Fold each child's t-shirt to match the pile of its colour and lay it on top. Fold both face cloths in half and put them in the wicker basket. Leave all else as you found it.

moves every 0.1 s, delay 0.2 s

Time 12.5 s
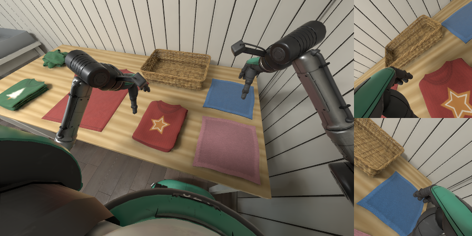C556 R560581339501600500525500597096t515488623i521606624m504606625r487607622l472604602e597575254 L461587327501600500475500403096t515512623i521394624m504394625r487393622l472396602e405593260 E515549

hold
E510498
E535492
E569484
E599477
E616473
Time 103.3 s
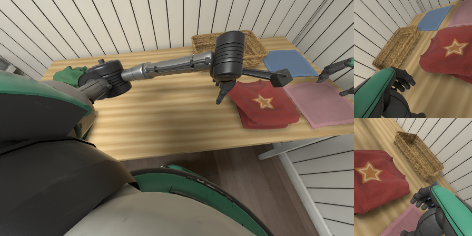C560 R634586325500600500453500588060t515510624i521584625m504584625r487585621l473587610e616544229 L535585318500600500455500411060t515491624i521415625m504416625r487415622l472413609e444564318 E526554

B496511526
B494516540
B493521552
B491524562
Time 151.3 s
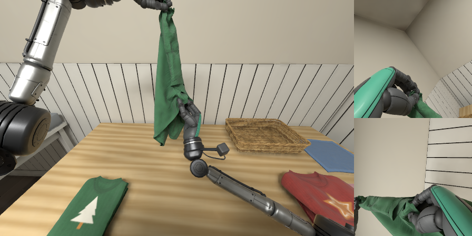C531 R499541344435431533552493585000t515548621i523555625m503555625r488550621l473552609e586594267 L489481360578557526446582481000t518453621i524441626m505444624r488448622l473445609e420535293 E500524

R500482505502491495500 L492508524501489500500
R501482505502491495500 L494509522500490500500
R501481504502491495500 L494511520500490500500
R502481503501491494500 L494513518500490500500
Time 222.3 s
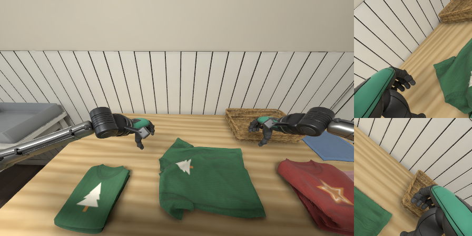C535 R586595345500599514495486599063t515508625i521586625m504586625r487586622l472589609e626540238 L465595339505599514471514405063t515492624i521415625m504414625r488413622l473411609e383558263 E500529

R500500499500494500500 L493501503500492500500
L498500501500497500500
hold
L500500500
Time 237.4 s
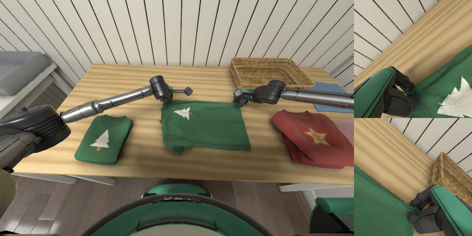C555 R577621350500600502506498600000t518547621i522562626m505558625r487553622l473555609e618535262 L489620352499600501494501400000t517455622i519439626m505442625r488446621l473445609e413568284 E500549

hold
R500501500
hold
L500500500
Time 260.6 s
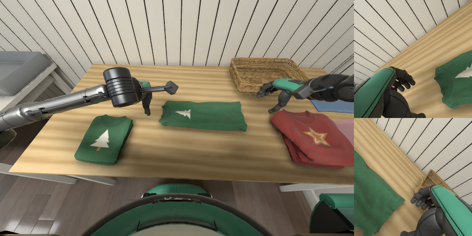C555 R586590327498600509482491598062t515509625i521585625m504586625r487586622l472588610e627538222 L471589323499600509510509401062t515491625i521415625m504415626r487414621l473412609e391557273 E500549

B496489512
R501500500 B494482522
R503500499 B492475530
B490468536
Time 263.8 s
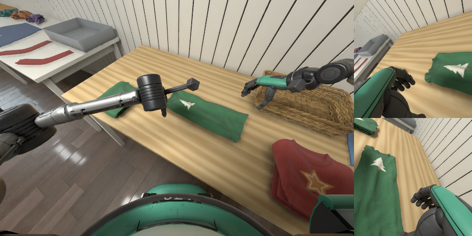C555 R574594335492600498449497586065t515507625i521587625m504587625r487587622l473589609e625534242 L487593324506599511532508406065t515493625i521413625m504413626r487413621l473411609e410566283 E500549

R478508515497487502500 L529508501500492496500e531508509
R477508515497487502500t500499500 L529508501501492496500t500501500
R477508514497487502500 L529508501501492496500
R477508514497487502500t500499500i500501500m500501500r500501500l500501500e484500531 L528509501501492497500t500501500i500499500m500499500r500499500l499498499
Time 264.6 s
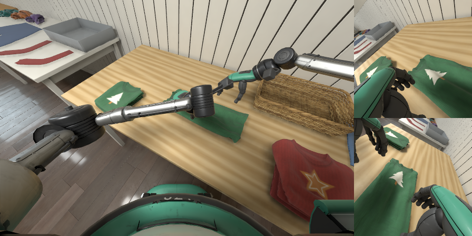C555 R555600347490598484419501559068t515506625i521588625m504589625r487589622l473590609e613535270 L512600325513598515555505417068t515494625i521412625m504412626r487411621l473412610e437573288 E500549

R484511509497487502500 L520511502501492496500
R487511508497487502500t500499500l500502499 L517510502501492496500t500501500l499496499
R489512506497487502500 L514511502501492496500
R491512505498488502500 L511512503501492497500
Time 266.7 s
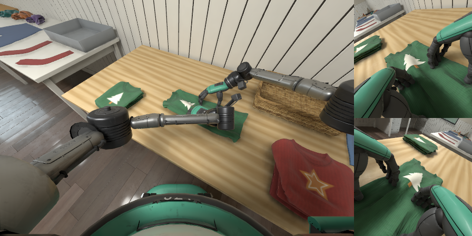C555 R542622353491596475404498528070t515504625i521589625m504588625r488589621l473590609e593550287 L528623329518596520572501430070t515496624i521411625m504410625r488410622l472409608e454572289 E500549

R502505499499501502500t501519499i499491500m500495500l500496500 Lt501482500i499510500m500506500l500506500
R501505499499500501500t501528497i499486499m500492499r500495500l500498500 Lt501478498i500511499m500507499r500506500l500504500
Rt501527496i500486499m500490499r500493500l500495500 Lt500480498i500511499m500508499r500507500l500505500
Rt500516497i500490499m500491499r500491500 Lt500489498m500507499r500508500l500505500
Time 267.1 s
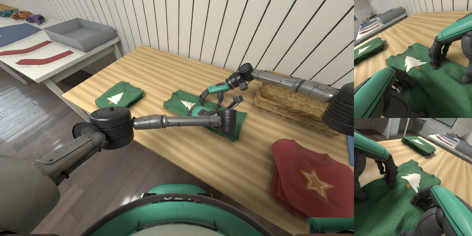C555 R542622353487596476404494529047t517519624i521579625m504584625r488585622l472585609e594550286 L528623329515596523572505431048t517482624i521421625m504416625r488416621l472416609e455572288 E500549

Rt499501500i500498500m500495500r500494500 Lt499500500i500501500m500504500r500506500l500503500
Rt499486503i500506501m500501501r500499500l500502500 Lt499511502i500494501m500499501r499501500l500498500
Rt498479503i500511501m499505501r499502500l500504500 Lt499516502i500491501m500497501r499498500l500495500
Rt499481502m499505501 Lt499515501m500496501
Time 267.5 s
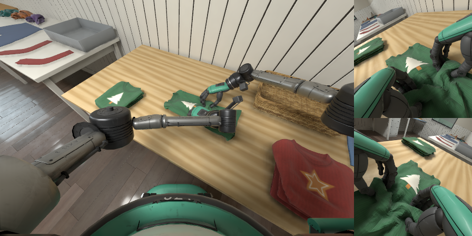C555 R542622353486596476404494529031t516530623i521573625m505577624r488580621l472581609e594551286 L528623329515596524572506431036t516474623i521425625m504421624r488420621l472420609e456572288 E500549

Rt499484501m499505501r499502501 Lt499513501r500498501
Rt498487500m500504501 Lt498511500m499497501
Rt498489500m500504501 Lt498509500
Rt498498500i500498500m500500501r500498500l500498500 Lt498502500i500502500m500501500r500502500l500502500
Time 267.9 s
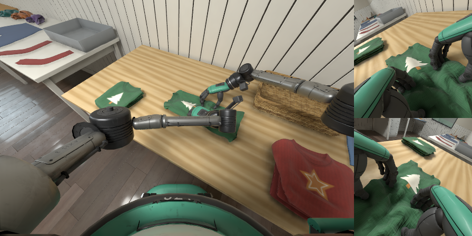C555 R542622353487596476404494529054t516512625i521581626m504581625r487583622l472584609e594551286 L529623329516596523572505431054t516487625i521419626m504418625r488418621l473416609e456572288 E500549

Rt499507500m500499500r500493500l500494500 Lt499494500r500506500l500506500
Rt500516498i500494499m500497499 Lt500486499i500505499m500503499
Rt500524497i500491499m500495499 L500504501t500479497i500508499m500504499
Rt501524495i500489498m500493499r500495500l500497500 Lt500478496i500510499m500506499r499505500l500502500
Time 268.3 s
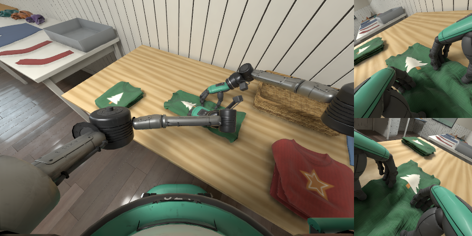C555 R542622353487596476404494529050t516515624i521579625m504580625r488580622l472579609e594551286 L529623329516596523572505431050t516486624i521421625m504420625r488420622l473421609e456572288 E500549

Rt500514497i500492499m500493499r500493500l500495500 Li500508499m500506499r499507500l500504500
Rt500503500m500494500r500491500l500493500 Lt500496500m500506500r500508500l500506500
Rt499497502i500499501r500492500 Lt500502501i500501500r500508500l500505500
Rt499493503i500502501m500499501r499495500l500499500 Lt499506502i500499501m500501501r500505500l500502500
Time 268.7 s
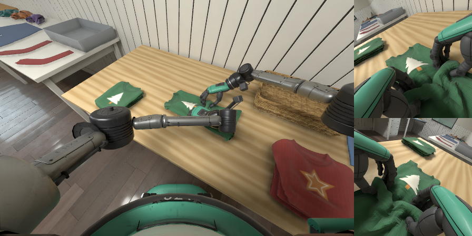C555 R542622353486596476404494529020t516536621i521568624m504573624r488575621l472574609e594551286 L528623329515596524572506431022t516465621i521432624m504426624r488425621l473426609e456572288 E500549

Rt499489502i500505501m500502501r499500500l500504500 Lt499510502i500496501m500499501r499500500l500497500
Rt499487502i500506501m500504501r500503500l500506500 Lt499513502i500494501m500497501r500497500l500495500
Rt500488502r500503500 Lt499511502
Rt500490501i500503500m500504501r500503501 Lt500509501r500498501
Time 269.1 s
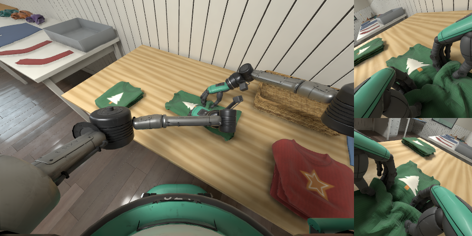C555 R542622353486596476404494529032t515526624i521572625m504572625r488573621l472575609e594551286 L528623329515596524572506431032t515475623i521428625m504427625r488426621l473425609e456572288 E500549

Lt499508501m500498501r499498501
Rt499494500m500503501r499502501
Rt499500500i500498500m500500501r499499501l500498500 Lt499501500i500502500m500501500r500501501l500502500
Rt499506499r499495500l500494500 Lt500494500r500506500l500506500
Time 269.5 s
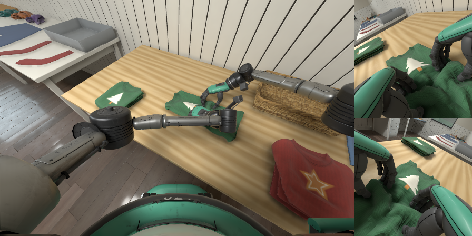C555 R542622353487596476404494529042t516518624i521575625m504574625r488575621l472577609e594551286 L529623329515596523572505431041t515482625i521425625m504426625r488425621l473423609e456572288 E500549

Rt500514498i500494499m500498499 Lt500488498i500505499m500502499
Rt501520496i500492499m500496499 Lt501484497i500507499m500503499
Rt501518496i500491498m500495499r500495500l500498500 Lt500485496i500508498m500504499r500505500l500503500
Rt501513497i500493499m500495500r500494500l500497500 Lt500489497i500506499m500505500r500501500
Rt500506499i500495499m500495500r500493500l500496500 Lt500491498i500506499m500505500r500501500l500503500
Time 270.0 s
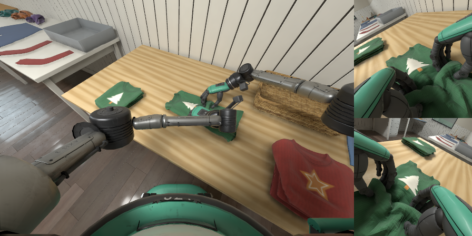C555 R542622353486596476404494529021t516534622i521567624m504571624r488572621l472571609e594551286 L528623329515596523572505431024t516469622i521432625m504429624r488428621l473429609e456572288 E500549

Rt500501500i500497500l500495500 Lm500504500r500501500l500503500
Rm500497500r500499500l501496500 Lt501492498i500506499m500505499l500504500
Ri500498500m500498500l501496500 Li500505499m500505499l500504500
Rt500503500i500497500m500497500r500499500 Lt501491497i500507499m500505499
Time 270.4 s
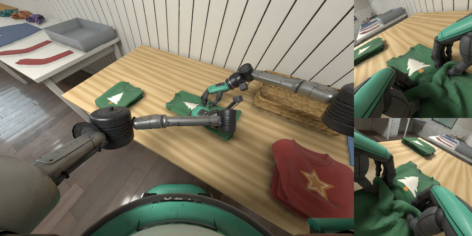C555 R542622353486596476404494529009t516540621i521562624m504565624r488567621l472567609e594551286 L528623329515596523572506431009t516460620i521438624m504433624r488429621l473432609e456572288 E500549

Rt500508498i500494499m500496499r500499500 Lt501491497i500507498m500505499l500503500
Rt501512496i500492498m500494499l500499500 Lt501487495i500509497m500506499r500502500
Rt502517493i500489496m500493498r500499500l500498500 Lt501484493i499511496m500507498l500502500
Rt502519492i499487496m500492498r500498500 Lt502481491i499513496m500507498l500502500
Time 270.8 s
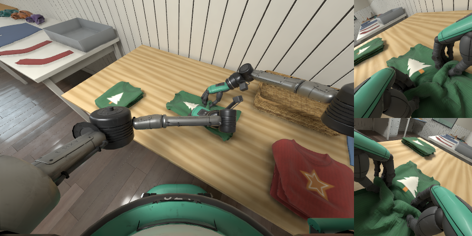C555 R542622353486596476404494529005t516542621i521561624m504563624r488566620l473563609e594551286 L528623329515596524572506431005t517458621i521439624m504437624r488430621l473437609e456572288 E500549

Rt502521490i499486495m500492498l500498500 Lt502479490i499514495m500507498r499502500
Rt502521489i499485494m500491497l500498500 Li500515495m500508498l500502500
Rt502522489i499483494m500491497r500499500l500498500 Lt502478489i500516495r500502500
Rl500498500 Li499517494m500508497l500502500
Rt503522488m501491497r500499500 Lt502477488i499517494m500509497r500502500
Rt503523488i500482493m501490497l500498500 Ll500502500
hold
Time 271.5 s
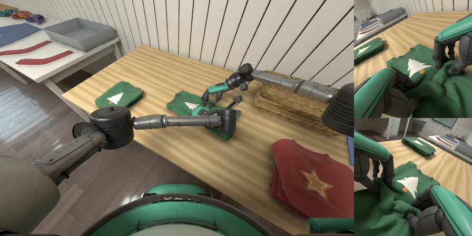C555 R542622353486596476404494529003t516543621i520561625m504561624r488563620l473559609e594551286 L528623329515596524572506431003t517457621i521439625m504440624r488433620l473441609e456572288 E500549

Lt502476488i499518493m501509497r500502500
hold
hold
Lt502475487l499501500
Lm500509497
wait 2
R502502499 L500502499
R502500500 L500499499
R502498500t503524487m500490496r500499500 L500496499i498519493r500501500
R501495500 L500493499m501510496r500501500
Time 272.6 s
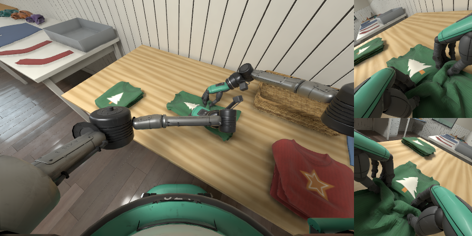C555 R542622353487596476404494529003t516543621i520561625m504561625r488563620l473558609e594550286 L528623329515596523572505431002t518457622i522439625m504440625r488435620l472443609e455572288 E500549

R501491500i500482493 L500491499r500501500l500501500
R500489501 L499489499t502475487r500501500
R500489501 L499488499t502474487r500501500
R501490501e502492500 L500488499i500520492r500501500
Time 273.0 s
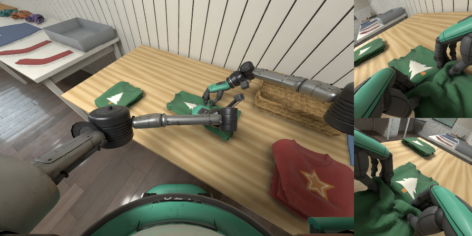C555 R542619353487596475404495529003t516543621i520561625m504560625r488562620l473558609e595549285 L528620328515596523572505431002t517457622i520440625m505441625r488436620l472443609e455571288 E500549

R501488501l500499500 L500488499r500501500
R500487501 L499486499t502474486m500510496r500501500l500501500e499492504
R500485500500501500500 L499484499r500501500e499486507
R500483500 L499483499r500501500e499483509
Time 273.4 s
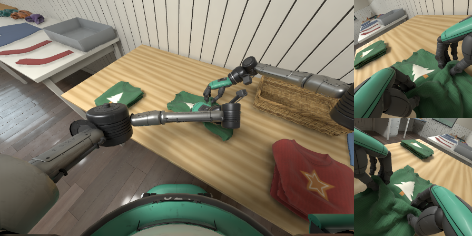C555 R542614353487596475404495529003t516543621i520561625m504560625r488562620l473557609e596546285 L528614328515596523572505431002t518457622i523440626m505440625r488437620l472444609e454569290 E500549

R500482500 L499482499r500501500e499486507
R501481501 L499481500m500511495r500501500e499485507
R500480501 L499480500500501500500r500501500e498481508
R500479501 L499479499r500501500e498479508
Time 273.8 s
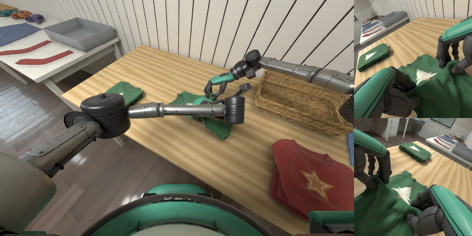C555 R542607353487596475405495530003t516543621i520561625m504560625r488562620l473557609e598542285 L528607328515596523572505431002t518457622i523440626m504441625r488438620l472445609e454562293 E500549

R500478501 L499478499e499477508
R500478501500501500500 L499479499r500501500e499476507
R500479501 L499479500e499476506
R500479501 L499478500t501473486r500501500e498477505
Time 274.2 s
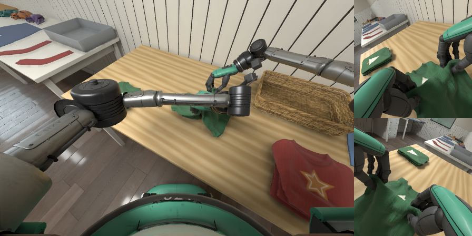C555 R543598354487596475405495530003t516543621i520561625m504560625r488562620l473557609e599538284 L527598327516596523572505430002t518457622i523440626m504441625r488439620l472445609e453553296 E500549

R500480501 L499480500r500501500e498478505
R500480501 L499480500500501500500e498480504
R500481501500502501500 L498480501500502501500i497521492r500501500l500501500e497480503
R500479501501503502500 L498480501501503501500r500501500e496476502
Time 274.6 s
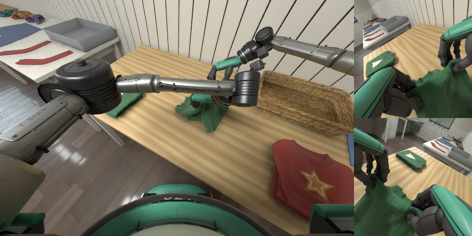C555 R543589354487596476405495531003t516543621i520561625m504560625r488562620l473557609e600535284 L527589328515596523571505430002t518457622i523440626m504441625r488440620l472445609e452543298 E500549

R500479501501504502500 L497480501501504502500e496474501
R499478502501504502500 L496478502501504502500r500501500e496472500
R498479502502504502500 L495478503501504502500r500501500e493473500
R498480502502504501500 L494479504501504502500e493473499
